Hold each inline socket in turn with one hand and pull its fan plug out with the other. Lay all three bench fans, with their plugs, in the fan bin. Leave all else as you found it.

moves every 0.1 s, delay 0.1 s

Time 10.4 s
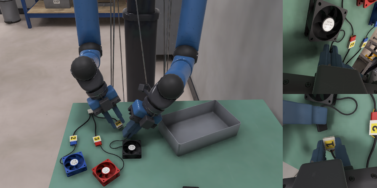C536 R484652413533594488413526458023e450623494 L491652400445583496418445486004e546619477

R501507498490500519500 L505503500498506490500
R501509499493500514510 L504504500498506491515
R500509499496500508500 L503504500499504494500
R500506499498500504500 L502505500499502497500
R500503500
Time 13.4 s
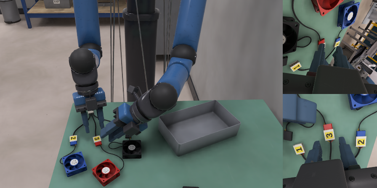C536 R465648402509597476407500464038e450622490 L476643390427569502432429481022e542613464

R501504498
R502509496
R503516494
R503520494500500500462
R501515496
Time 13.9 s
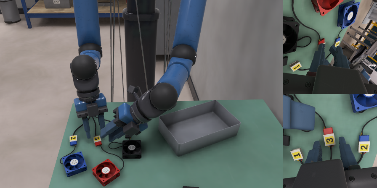C536 R466654400509597476407500464038e450622489 L476643390427569502432429481022e542613464

R500508499
R500503501
hold
hold
hold
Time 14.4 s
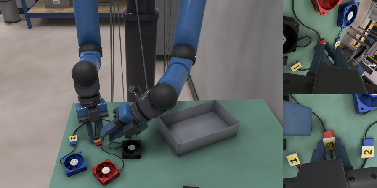C536 R466657400509597476407500464023e450622490 L476643390427569502432429481022e542613464

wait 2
R500496500501500499500 L499500500
R500493500501500496500 L498501501
R500491500502501491500 L498501501
R499491500504501486500 L498501500
R499492500506501481500 L498502500
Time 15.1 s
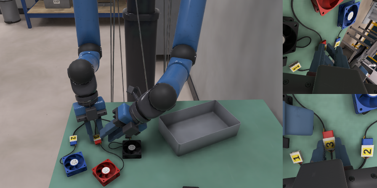C536 R466654399516596478407507465023e449622489 L475643390427569502432429481022e542613464

R500493499507502478500 L498502500
R500493499508502476500 L498502501
R499494500507501476500 L498501501
R499495500506501477500 L498501500
R499497500506502480500 L498501500
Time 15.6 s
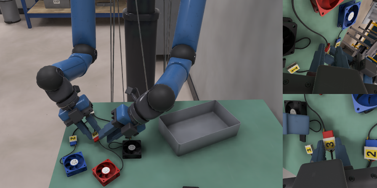C536 R466650399553584489418549471023e444620483 L474644390427569502432429481022e542613464

R499498500505501485500 L498501501
R500499500503501490500 L499501501
R500500500501500495500
L500500500
R500499501500500500500
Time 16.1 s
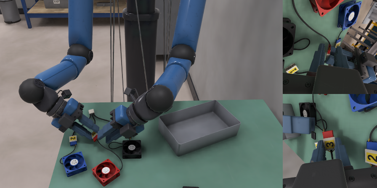C536 R465650399573568494433570476023e441619480 L473645390427569502432429481022e541612464

hold
hold
L498501500
L495503501
L491506502
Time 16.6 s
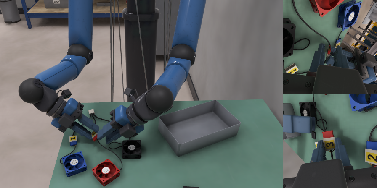C536 R465650399573568493432570477023e441619480 L473645390427569502432429481022e541612464

L489508502
L489509502
L489509502500499500477
L492508502
L495505501
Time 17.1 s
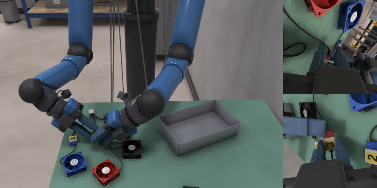C536 R465650399573568493432570477023e441619480 L467650391427569502432429481022e539612464

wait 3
R501500500
hold
hold
R500500502 L500499498499500500500
R499500503501499501500 L501499495499499500500
